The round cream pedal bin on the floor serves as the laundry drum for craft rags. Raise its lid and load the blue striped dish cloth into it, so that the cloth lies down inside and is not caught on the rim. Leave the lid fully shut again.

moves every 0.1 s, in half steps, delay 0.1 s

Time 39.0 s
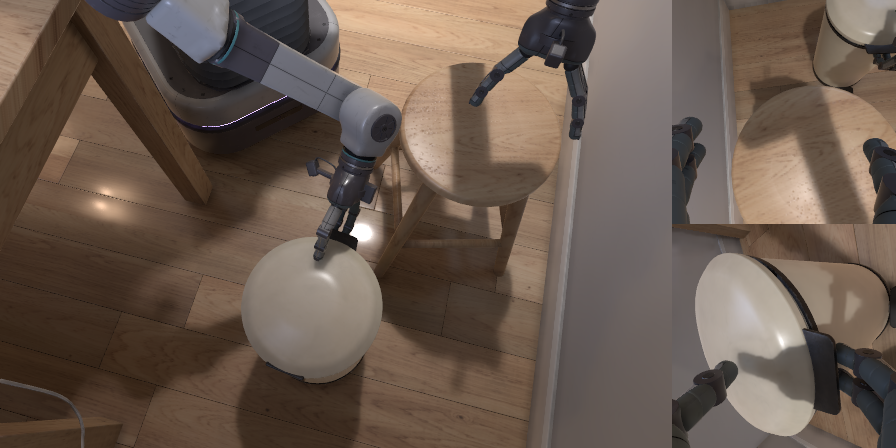C570 R496708316472573438537568563076t500453645i512545646m488546647e439605368 L570656350491590457409510541126t500575645i512426647m488426647e558616469

R497498503e499516517
R496500501m500498500
R497500500499500499500
R497500503
R497500503
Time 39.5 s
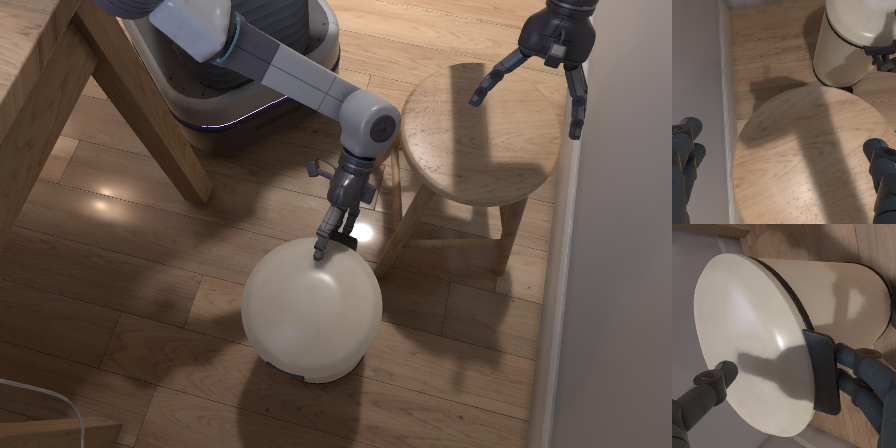C570 R496709316472572437537569562076t500453645i512545646m488546646e438607371 L570656350491590457409510541126t500575645i512426647m488426647e558616469

R497502500m500501500
R497504503m500501500
hold
hold
R497494500
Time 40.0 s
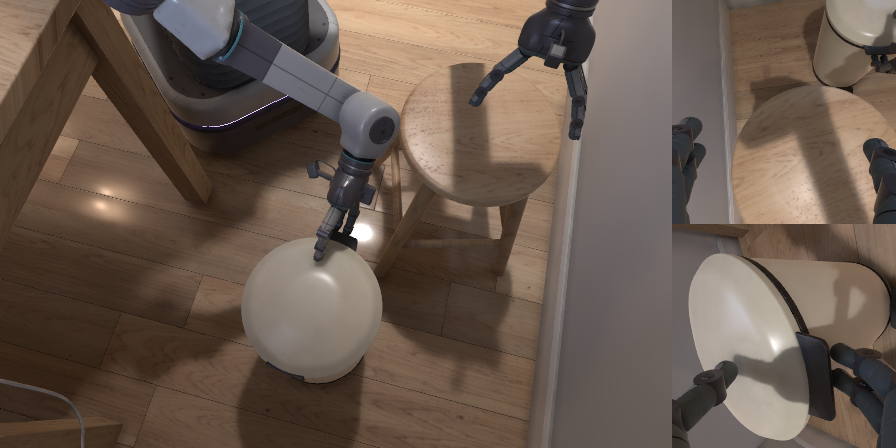C570 R496711317472572437538569562075t500453645i512545646m488545647e439608373 L570656350491590457409510541126t500575645i512426647m488426647e558616469

hold
R498496504t500498500i500502500m500502500
R503494521t500493500i500508500m500508500
R512490540t500487500i500513500m500513500
R522470542t500484500i500517500m500517500
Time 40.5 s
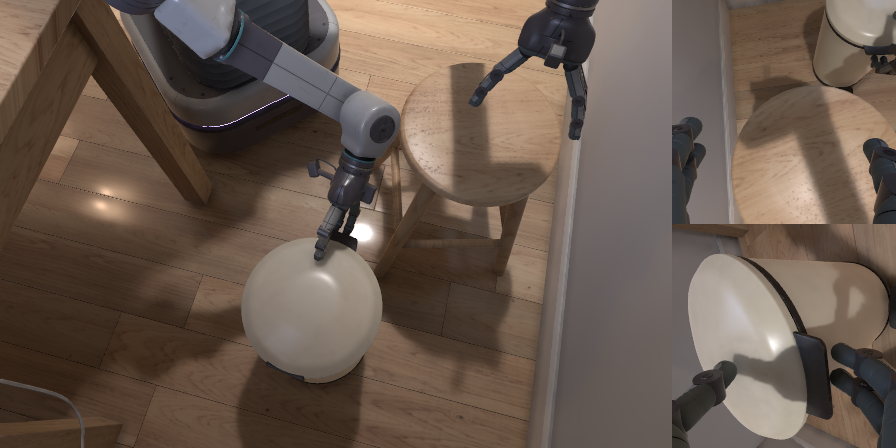C570 R497711318472572437538569562079t500451645i512547646m488547647e440608373 L570656350491590457409510541126t500575645i512426647m488426647e558616469

R526446533499500501500t500482500i500518500m500516500
R525424513t500482500i500517500m500513501
R525408501t500489500m500511500
R530398495e505452458
R530398495t500499500e512452468
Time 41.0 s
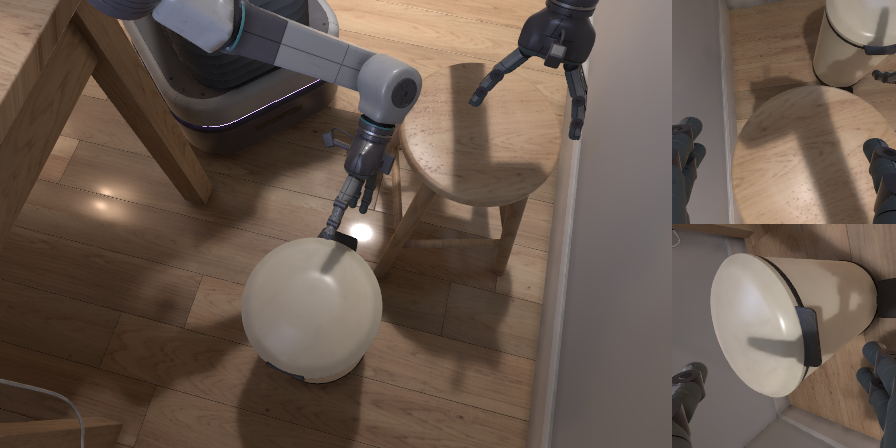C570 R504696325472572436537569562126t500426646i512573647m488571647e439602365 L570656350491590457409510541126t500575645i512426647m488426647e558616469

R527404495501502501500e511458477
R523412496e514464482
R519430497499502501500
R513448497
R507470499
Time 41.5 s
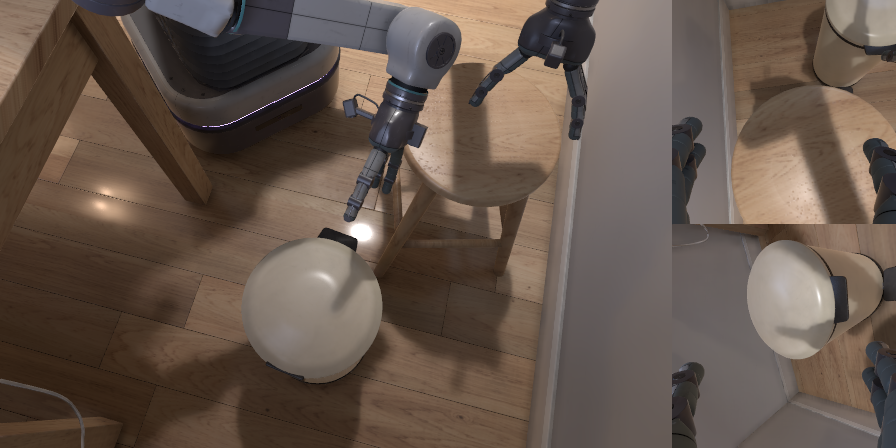C570 R512671323471572437537569562126t500424646i512574647m488574647e440590357 L570656350491590457409510541126t500575645i512426647m488426647e558616469

R500488500
hold
hold
hold
hold
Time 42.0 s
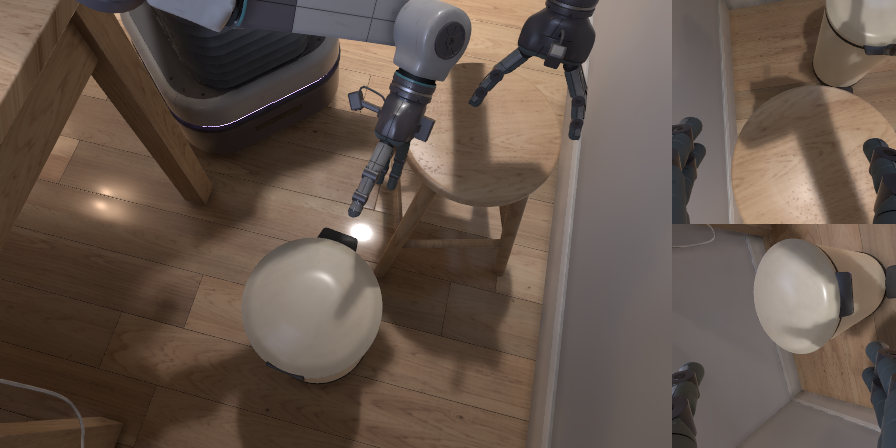C570 R513668323470572437537570561126t500425646i512574647m488574647e441589357 L570656350491590457409510541126t500575645i512426647m488426647e558616469

R497498500
hold
R497498500
hold
hold
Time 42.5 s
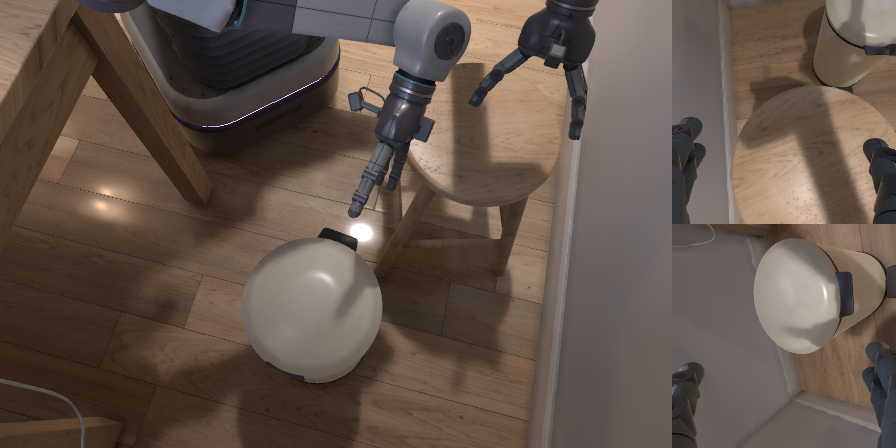C570 R513668323470571437537570561126t500425646i512574647m488574647e441589357 L570656350491590457409510541126t500575645i512426647m488426647e558616469

R497496500
done
